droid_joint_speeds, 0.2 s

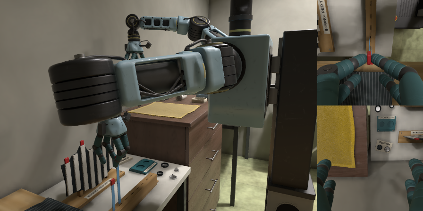R joints 130 24 -126 61 -51 94 116, 564 -216 394, 0 0 -100, 0 100 0, 112, tips 19 -66 131, 19 66 131, -19 66 131, -19 -66 131. L joints 80 69 -90 130 81 -85 61, 365 230 153, 0 0 -100, -100 0 0, 3, tips 19 8 130, 19 -11 130, -19 -22 131, -19 22 131. Torso joints 736. Base. Camera -53 731 449, 45 -87 -21, -89 -46 -2

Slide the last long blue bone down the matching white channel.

[-0.01, -0.01, 0.00, -0.01, 0.00, 0.00, -0.01, 0.00, 0.000, 0.000, 0.000, 0.000, 0.000, 0.000, 0.000, 0.000, 0.000, 0.000, 0.000, 0.000, 0.35, -0.37, 0.36, -0.38, 0.51, -0.47, -0.01, 1.00, 0.000, 0.000, 0.000, 0.000, 0.000, 0.000, 0.000, 0.000, 0.000, 0.000, 0.000, 0.000, 0.001, 0.000, 0.000, 0.00]
